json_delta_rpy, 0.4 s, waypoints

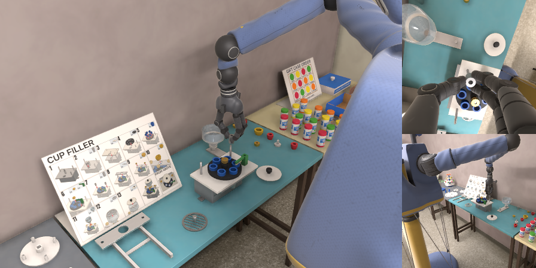R 685 -233 211, -5 -6 -100, -98 -20 6, 7, tips 0 -16 176, 15 14 178, -15 14 178. Base. Camera -128 696 961, 62 -59 -52, -69 -72 -1

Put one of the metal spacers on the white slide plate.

{"arm": {"position": {"x": 2.7, "y": 1.3, "z": -6.4}, "grip": 0.00, "thumb": {"thumb_x": 0.0, "thumb_y": 10.6, "thumb_z": -4.6}, "index": {"index_x": 0.0, "index_y": -10.0, "index_z": -4.0}, "middle": {"middle_x": 0.0, "middle_y": -7.9, "middle_z": -2.9}}}
